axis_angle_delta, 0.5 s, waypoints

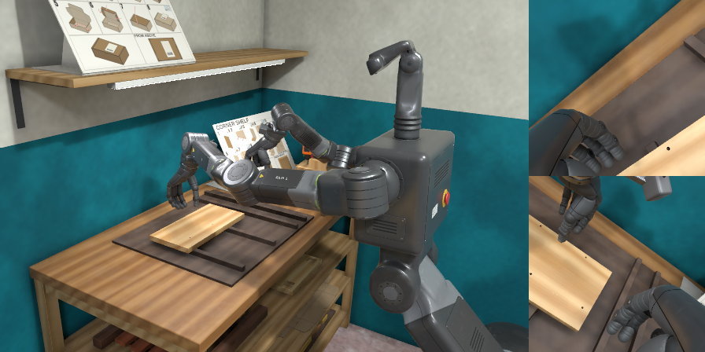R 509 -81 176, -18 6 -98, 98 5 -17, 38, tips 15 20 124, 23 73 125, 6 73 125, -10 40 66, -22 39 60. L 677 75 87, -29 -2 -96, -96 -5 29, 38, tips 15 -20 124, 21 -73 125, 4 -73 125, -12 -73 122, -27 -76 109. Base. Camera -278 1110 689, 51 -79 -34, -83 -55 3

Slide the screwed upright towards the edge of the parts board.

right position: 0.0 0.0 0.0; rotation: -0.37 -0.91 0.18 0.1; gripper: 3.8; thumb: 0.0 0.0 -0.1; middle: 0.0 0.0 -0.1; ring: 0.0 0.1 0.0; little: 0.0 0.0 0.0
left position: -0.4 0.1 -3.2; rotation: 0.97 0.24 0.09 0.5; gripper: 3.8; thumb: 0.1 0.0 0.0; index: 0.0 0.0 0.0; middle: 0.0 0.0 0.0; ring: 0.0 0.0 0.0; little: 0.0 0.0 0.0
base: 0.0 0.0 0.0
